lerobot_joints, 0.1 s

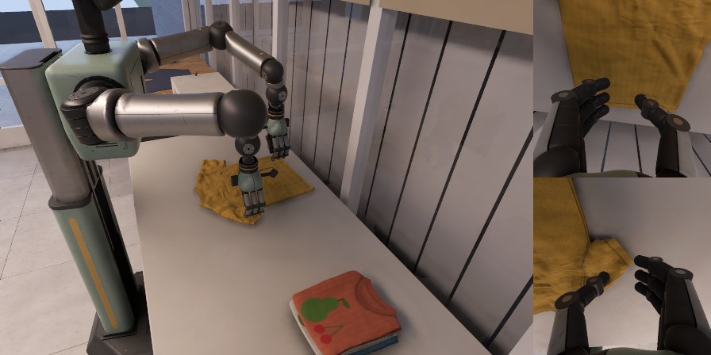R joints 100 29 -119 117 -67 -3 -107, 434 -140 66, 0 -3 -100, 22 -98 3, 36, tips 0 -27 145, 23 26 146, 0 26 146, -23 26 146. L joints 103 20 -112 87 -71 13 83, 570 95 130, -1 -3 -100, -27 96 -3, 36, tips 0 28 145, 23 -26 146, 0 -26 146, -23 -26 146. Torso joints 740. Base. Camera 314 -996 754, 17 82 -55, 98 -20 1
{"right_j1.pos": 100.4, "right_j2.pos": 29.1, "right_j3.pos": -118.5, "right_j4.pos": 117.2, "right_j5.pos": -66.9, "right_j6.pos": -2.8, "right_j7.pos": -107.1, "right_grip.pos": 28, "right_thumb_x.pos": 0.0, "right_thumb_y.pos": -27.3, "right_thumb_z.pos": 145.1, "right_index_x.pos": 23.0, "right_index_y.pos": 25.8, "right_index_z.pos": 146.3, "right_middle_x.pos": 0.0, "right_middle_y.pos": 26.2, "right_middle_z.pos": 146.3, "right_ring_x.pos": -23.0, "right_ring_y.pos": 26.0, "right_ring_z.pos": 146.5, "left_j1.pos": 102.5, "left_j2.pos": 19.6, "left_j3.pos": -112.3, "left_j4.pos": 87.2, "left_j5.pos": -71.0, "left_j6.pos": 13.4, "left_j7.pos": 83.3, "left_grip.pos": 29, "left_thumb_x.pos": 0.0, "left_thumb_y.pos": 27.8, "left_thumb_z.pos": 144.8, "left_index_x.pos": 23.0, "left_index_y.pos": -25.9, "left_index_z.pos": 146.3, "left_middle_x.pos": 0.0, "left_middle_y.pos": -25.9, "left_middle_z.pos": 146.2, "left_ring_x.pos": -23.0, "left_ring_y.pos": -26.5, "left_ring_z.pos": 146.2, "t1.pos": 740.1, "forward.pos": 0.0, "left.pos": 0.0, "turn_left.pos": 0.0}

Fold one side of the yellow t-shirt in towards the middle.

{"right_j1.pos": 100.1, "right_j2.pos": 26.6, "right_j3.pos": -117.8, "right_j4.pos": 115.3, "right_j5.pos": -67.0, "right_j6.pos": -2.1, "right_j7.pos": -108.2, "right_grip.pos": 28, "right_thumb_x.pos": 0.0, "right_thumb_y.pos": -27.6, "right_thumb_z.pos": 145.2, "right_index_x.pos": 23.0, "right_index_y.pos": 26.3, "right_index_z.pos": 146.5, "right_middle_x.pos": 0.0, "right_middle_y.pos": 26.7, "right_middle_z.pos": 146.5, "right_ring_x.pos": -23.0, "right_ring_y.pos": 26.0, "right_ring_z.pos": 147.1, "left_j1.pos": 102.6, "left_j2.pos": 19.6, "left_j3.pos": -112.3, "left_j4.pos": 87.2, "left_j5.pos": -71.0, "left_j6.pos": 13.4, "left_j7.pos": 83.3, "left_grip.pos": 29, "left_thumb_x.pos": 0.0, "left_thumb_y.pos": 28.4, "left_thumb_z.pos": 144.5, "left_index_x.pos": 23.0, "left_index_y.pos": -25.8, "left_index_z.pos": 146.3, "left_middle_x.pos": 0.0, "left_middle_y.pos": -25.8, "left_middle_z.pos": 146.3, "left_ring_x.pos": -23.0, "left_ring_y.pos": -26.4, "left_ring_z.pos": 146.3, "t1.pos": 740.1, "forward.pos": 0.0, "left.pos": 0.1, "turn_left.pos": -1.9}
